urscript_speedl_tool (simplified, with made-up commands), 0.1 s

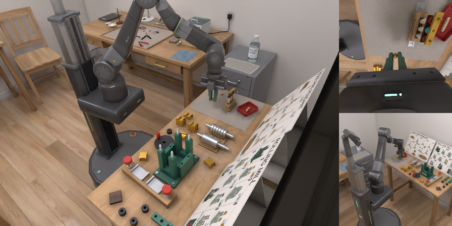R 163 677 901, 1 100 0, 89 0 -47, 12. Base. Camera 753, -5 64 77, 100 7 0

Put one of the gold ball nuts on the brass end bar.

speedl(in_tool([0.115, 0.136, -0.151, -0.01, 0.01, -0.71]), a=5)
rq_move(254)
set_base([0.000, 0.000, 0.00])
